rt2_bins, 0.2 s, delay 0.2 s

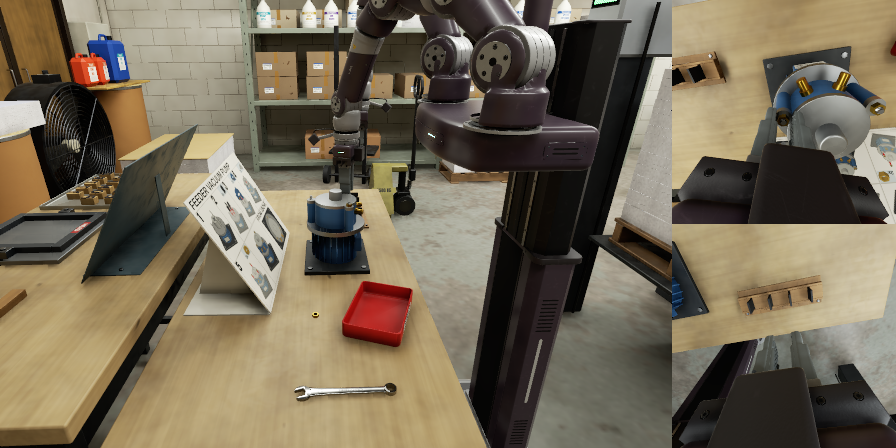R 263 -411 239, 0 0 -100, 1 -100 0, 20. L 315 -154 188, 0 1 -100, 31 95 1, 20. Base. Camera 373 892 534, -2 -92 -40, -100 3 -1

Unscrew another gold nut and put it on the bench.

0 128 128 128 128 128 128 201 127 128 128 128 128 127 255 128 128 128
